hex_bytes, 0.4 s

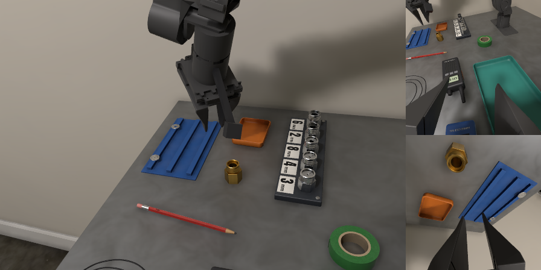R -11 345 526, -15 91 39, -94 0 -35, 28. L 2 320 90, 42 41 81, 78 30 -55, 75. Camera 427, -5 57 82, 100 9 0

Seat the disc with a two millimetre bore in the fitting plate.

6CEBD29B49137C9A759F1800800800800800800000
